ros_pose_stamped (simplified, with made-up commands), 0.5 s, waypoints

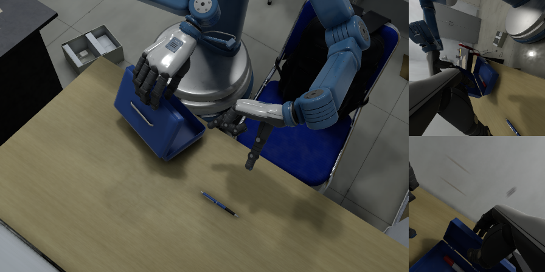R 683 292 206, 40 -2 -91, 91 -6 40, 46, tips 21 33 177, 30 101 178, 5 100 178, -18 101 173, -39 103 155. L 665 526 165, 64 -17 -75, 27 96 1, 99, tips 21 16 175, 22 -149 176, 9 -62 105, -14 -57 94, -30 -55 85. Camera 1191 714 1177, -43 -23 -87, -57 82 7
right_pose: {position: {x: 0.6833, y: 0.2924, z: 0.2061}, orientation: {x: 0.715, y: 0.668, z: 0.143, w: 0.148}}
right_gripper: {position: 0.0458}
right_thumb: {thumb_x: 0.0209, thumb_y: 0.0334, thumb_z: 0.1767}
right_index: {index_x: 0.0300, index_y: 0.1013, index_z: 0.1783}
right_middle: {middle_x: 0.0055, middle_y: 0.0996, middle_z: 0.1777}
right_ring: {ring_x: -0.0176, ring_y: 0.1009, ring_z: 0.1728}
right_little: {little_x: -0.0392, little_y: 0.1035, little_z: 0.1550}
left_pose: {position: {x: 0.6652, y: 0.5263, z: 0.1652}, orientation: {x: 0.127, y: 0.926, z: -0.045, w: 0.352}}
left_gripper: {position: 0.0995}
left_thumb: {thumb_x: 0.0214, thumb_y: 0.0156, thumb_z: 0.1752}
left_index: {index_x: 0.0219, index_y: -0.1486, index_z: 0.1762}
left_middle: {middle_x: 0.0092, middle_y: -0.0618, middle_z: 0.1051}
left_ring: {ring_x: -0.0140, ring_y: -0.0569, ring_z: 0.0939}
left_little: {little_x: -0.0300, little_y: -0.0555, little_z: 0.0846}

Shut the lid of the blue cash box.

right_pose: {position: {x: 0.6143, y: 0.3108, z: 0.1462}, orientation: {x: 0.650, y: 0.666, z: 0.259, w: 0.257}}
right_gripper: {position: 0.0502}
right_thumb: {thumb_x: 0.0209, thumb_y: 0.0308, thumb_z: 0.1766}
right_index: {index_x: 0.0300, index_y: 0.1025, index_z: 0.1783}
right_middle: {middle_x: 0.0055, middle_y: 0.1026, middle_z: 0.1777}
right_ring: {ring_x: -0.0176, ring_y: 0.1028, ring_z: 0.1727}
right_little: {little_x: -0.0392, little_y: 0.1054, little_z: 0.1550}
left_pose: {position: {x: 0.6652, y: 0.5266, z: 0.1647}, orientation: {x: 0.125, y: 0.927, z: -0.042, w: 0.351}}
left_gripper: {position: 0.1000}
left_thumb: {thumb_x: 0.0224, thumb_y: 0.0165, thumb_z: 0.1751}
left_index: {index_x: 0.0219, index_y: -0.1487, index_z: 0.1761}
left_middle: {middle_x: 0.0092, middle_y: -0.0617, middle_z: 0.1042}
left_ring: {ring_x: -0.0140, ring_y: -0.0569, ring_z: 0.0937}
left_little: {little_x: -0.0297, little_y: -0.0557, little_z: 0.0841}
